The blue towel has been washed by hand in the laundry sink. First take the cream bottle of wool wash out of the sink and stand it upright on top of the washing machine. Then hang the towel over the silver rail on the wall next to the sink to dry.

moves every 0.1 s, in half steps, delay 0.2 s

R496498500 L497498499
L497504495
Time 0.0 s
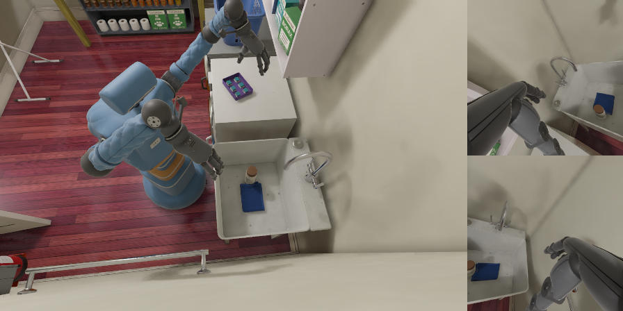C564 R478657320500600500587500450096t517487622i529606624m506607625r482607621e395654317 L522664436499600499413500549096t517513622i529394623m506393625r482393621e475670498

L498516489
L500536481
L503554472
R497498499 L507570462
L507584455
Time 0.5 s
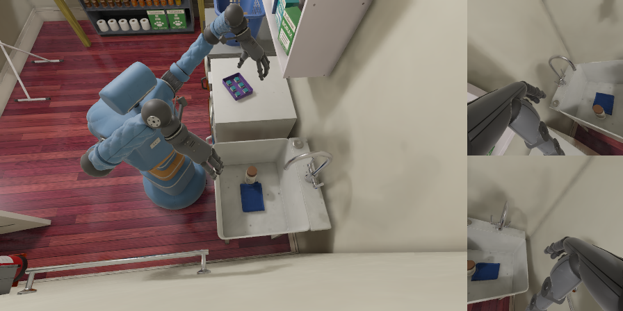C564 R478657320500600500587500450096t517487622i529606624m506607625r482607621e395654317 L522672432499600499413500549096t517513622i529394623m506393625r482393621e477673499

L505590452e517528504
L508592452e516524499
L508592452e519526493
L508592452e521526489
L508592452e523524483
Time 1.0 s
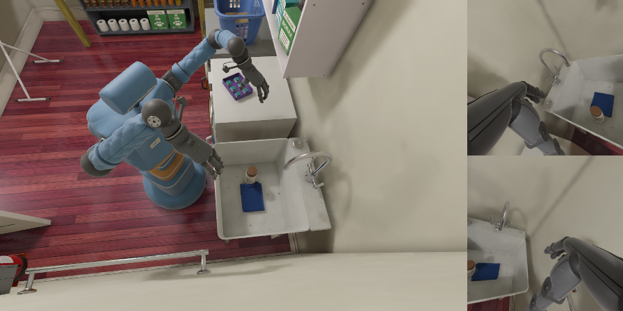C564 R478657320500600500587500450096t517487622i529606624m506607625r482607621e395654317 L525697419499600500413500549096t517513622i529394623m506393625r482393621e482681500

L507590451e522520479
L505592452
L508592452499502498500
L508592452
L508592452
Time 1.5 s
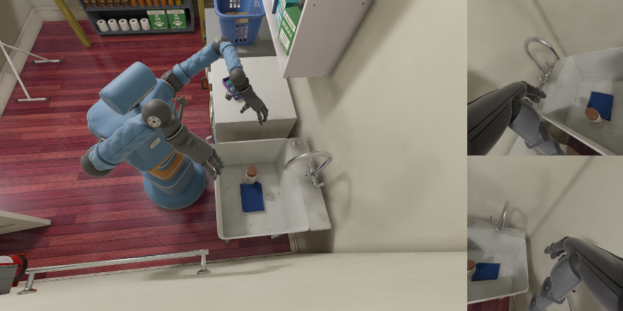C564 R478657320500600500587500450096t517487622i529606624m506607625r482607621e395654317 L528723406499600500413500549096t517513622i529394623m506393625r482393621e488688494

L508592452e524520456
L508592452e524520452
L506590454e524526452
L507592455
L508594457
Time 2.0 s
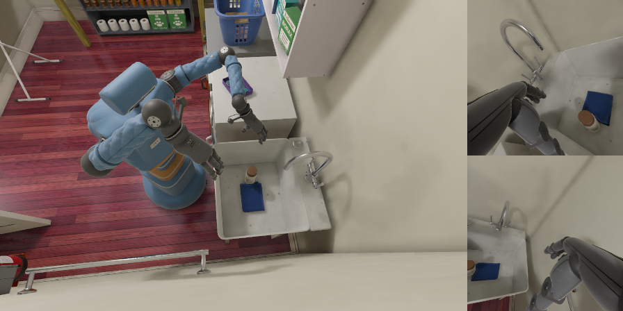C564 R478657320500600500587500450096t517487622i529606624m506607625r482607621e395654317 L531749393499600500413500550096t517513622i529394623m506393625r482393621e495694483

L508594457
L507594458e517542442
L505592459e514540439
L505584464
L504572469
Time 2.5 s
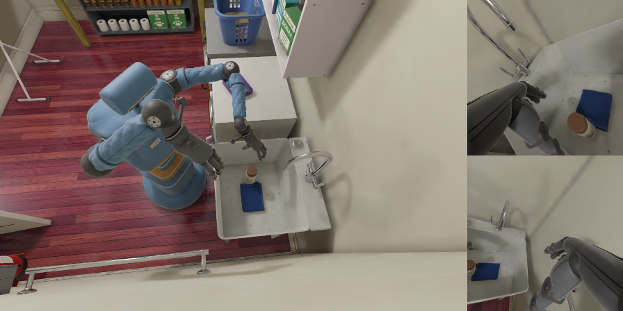C564 R478657320500600500587500450096t517487622i529606624m506607625r482607621e395654317 L534776381499600500413500549096t517513622i529394623m506393625r482393621e500705468

L502554477
L502534485502500499500
L500518493
hold
L498498501499500498500
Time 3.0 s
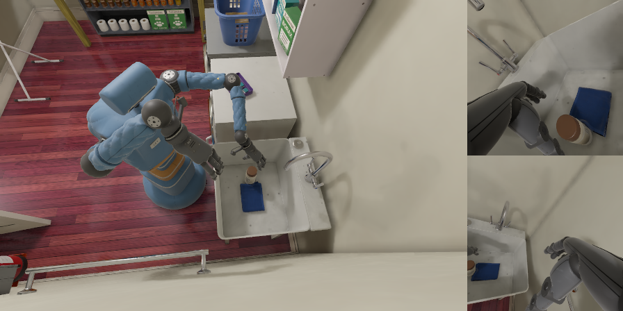C564 R478657320500600500587500450096t517487622i529606624m506607625r482607621e395654317 L535790375500600501413499549096t517513622i529394623m506393625r482393621e501713460

hold
Lm500501500r500501500
L500504500t500499500i500502501r500505500
L502516499t500490503i500505502m500503501
L503532498t500498501i500502501m500503500r500502500
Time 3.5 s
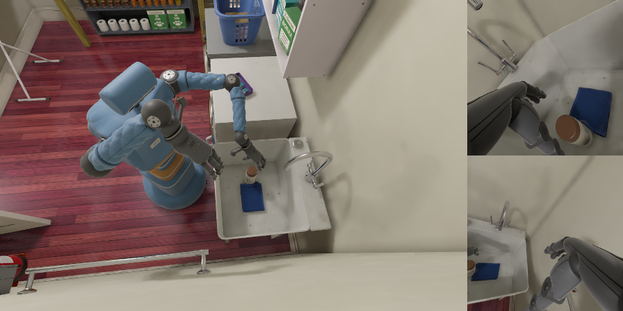C564 R478657320500600500587500450096t517487622i529606624m506607625r482607621e395654317 L536791375500600500413500549096t517512622i529394624m506394625r482395621e501714460

L508548497t500492502i500502501m500502500r500501500e499526477
L510566496t500501500i500501500m500503500
L511580495m500502500
L507586496
L505582497
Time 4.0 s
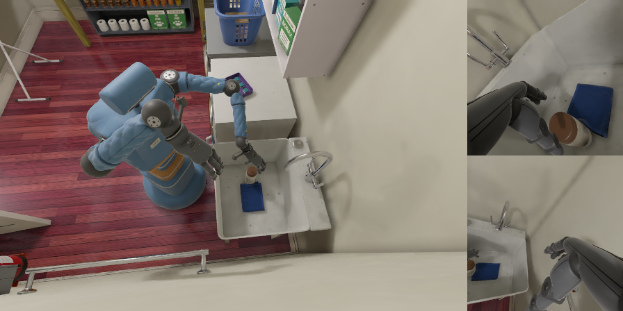C564 R478657320500600500587500450096t517487622i529606624m506607625r482607621e395654317 L538807374500600500413500549091t517507624i528401626m506398625r482398621e500723455

L502574499e488550470
L498566501e487542473
L497550499
L498534501
L498514501
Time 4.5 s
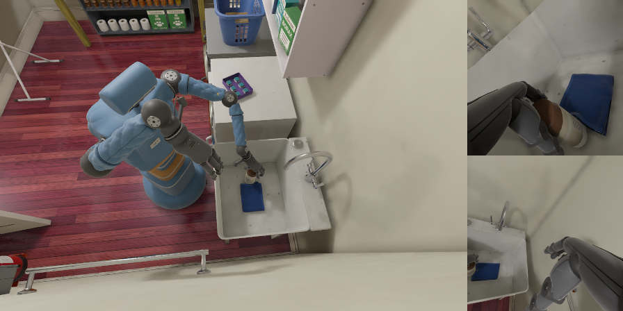C564 R478657320500600500587500450096t517487622i529606624m506607625r482607621e395654317 L539827374500600500413500550091t517509623i528403626m506398625r482398621e497736449

L498508504500500500500i501495498
hold
L498506504t500498501i501494498
hold
Lt500497501i501494497
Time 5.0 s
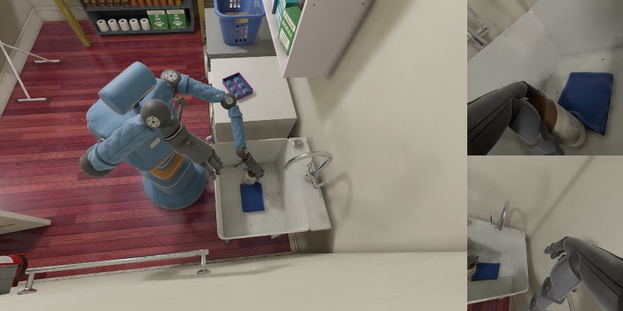C564 R478657320500600500587500450096t517487622i529606624m506607625r482607621e395654317 L539828373500600500413500550093t517510623i528402626m506398625r482398621e497737448

Li500497499r500503500
Lt500493502i500502501m500502500r500505500
Li500503501
Li500503501r500503500
hold
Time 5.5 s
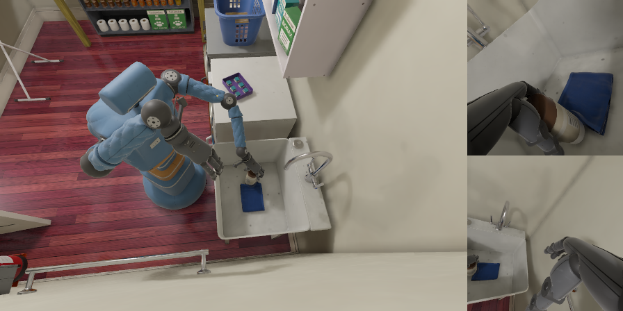C564 R478657320500600500587500450096t517487622i529606624m506607625r482607621e395654317 L539828373500600500413500550090t517506624i528400625m506400625r483402621e497737448

Lt500498500i500503501
hold
hold
hold
L498500504t500498501i500503500m500502500r500502500
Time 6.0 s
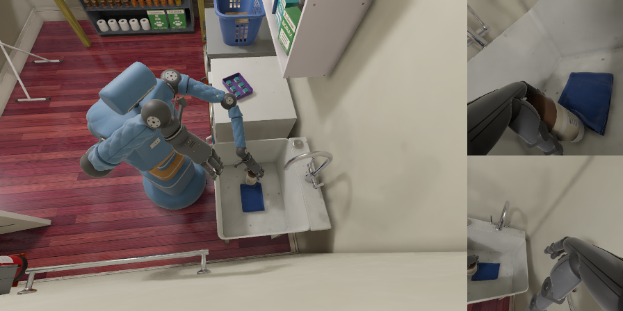C564 R478657320500600500587500450096t517487622i529606624m506607625r482607621e395654317 L539828373500600500413500550087t517504624i528402626m506400625r483403621e497737448

L497496502t500499500i500501500m500501500r500501500
L496492500t500501500i500499500m500499500r500499500
L497490499i500497500m500498500r500498500
L497490499t500503499i500497499m500497500r500497500
L496490500t500503499i500498499m500496500r500497500
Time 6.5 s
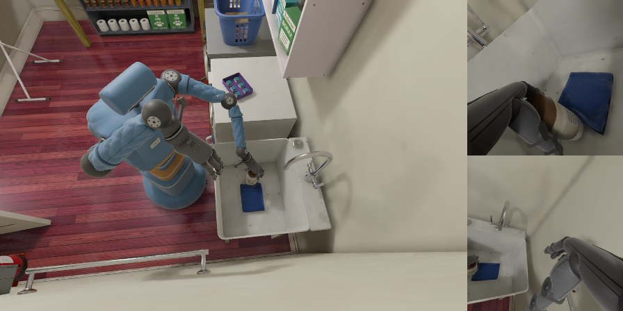C564 R478657320500600500587500450096t517487622i529606624m506607625r482607621e395654317 L539827373500600500413500550088t517505624i528401626m506400625r483403621e497736448

Lt500504499i500497499m500495500r500495500
L498494501t500506499i501493498m500495500r499494500
Lt500505499i501490497r499494500
Li501490497r500495500
Li501495498
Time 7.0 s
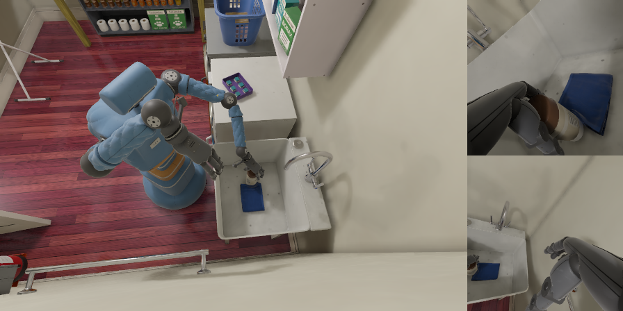C564 R478657320500600500587500450096t517487622i529606624m506607625r482607621e395654317 L539826373500600500413500550096t517511622i529397624m506394625r482396621e497736449

Li500499500
L497494502i500501500
hold
hold
hold
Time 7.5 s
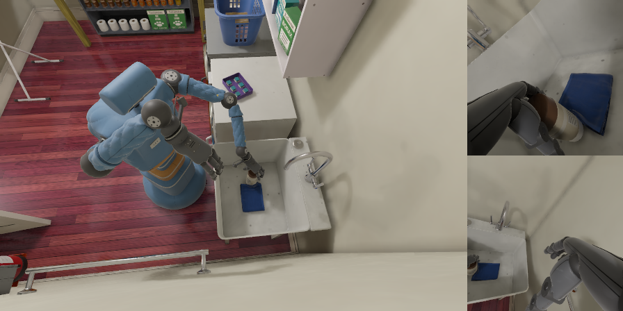C564 R478657320500600500587500450096t517487622i529606624m506607625r482607621e395654317 L539826373500600500413500549096t517512622i529394623m506393625r482393621e497736449

Lt500496501i499510501m500505499r500505500
Lm500505500
Lt500496501i499509501r500505500
Lt500493501i499507500m500506500r500505500
Lt500493501i499507501r500505500
Lt500494500i499506500m500505500r500505500
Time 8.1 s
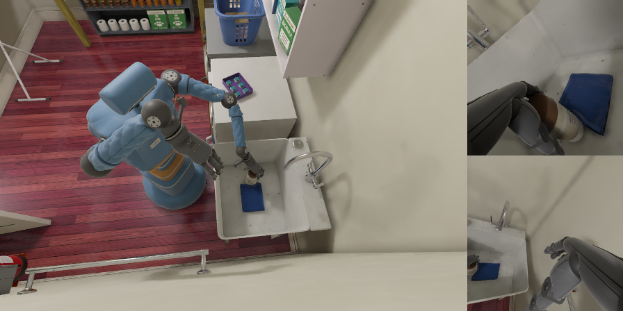C564 R478657320500600500587500450096t517487622i529606624m506607625r482607621e395654317 L539826373500600500413500549088t517507623i528406624m506399625r483399621e497736449

Lt500496500i500500501m500505500r500505500
Lt500497500i500498500m500505500r500505500
Lt500495500i500498500m500505500r500505500
Li500499500m500505500r500505500
Lt500496500i500499500m500505500r500505500
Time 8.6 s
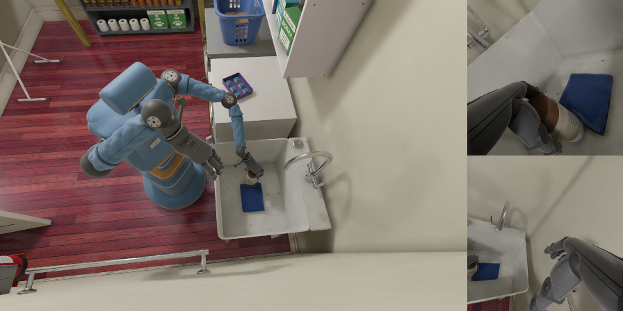C564 R478657320500600500587500450096t517487622i529606624m506607625r482607621e395654317 L539826373500600500413500550075t517499624i528407625m506407624r483407621e497736449

Lt500496500m500505500r500505500
Lt500496500i500499500m500505500r500505500
Lt500496500m500499500r500505500
Lt500496500m500499500r500505500
Lt500496500i500499500r500505500
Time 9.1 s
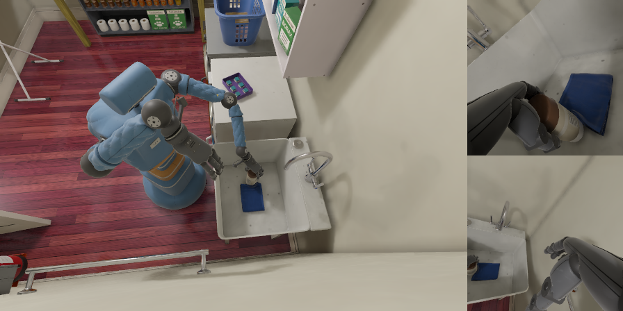C564 R478657320500600500587500450096t517487622i529606624m506607625r482607621e395654317 L539826373500600500413500549067t517493624i528406625m506413625r484415621e497736449

Lt500496500r500505500
Lt500496500r500505500
Li500499500r500505500
Lt500495500i500503501m500502500r499493500
Lt501481498i499511501m500507500
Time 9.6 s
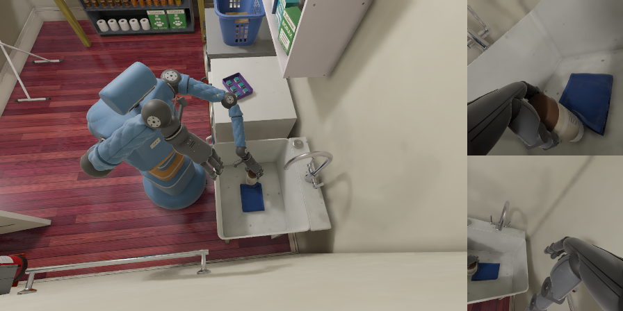C564 R478657320500600500587500450096t517487622i529606624m506607625r482607621e395654317 L539826373500600500413500550065t517489624i528405625m506411625r485422621e497736449

Lt502469494i499519501m500511499
Lt502467492i499519500m500512498
Lt503467491i499520499m500514498r500501500
Li498521499m500515498r500502500
hold
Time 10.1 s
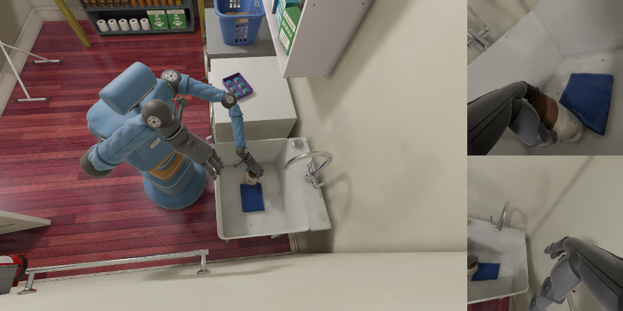C564 R478657320500600500587500450096t517487622i529606624m506607625r482607621e395654317 L539826373500600500413500549058t516484624i528408625m506411625r484414621e497736449

hold
hold
hold
L496494500
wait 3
L497480502
L497464502
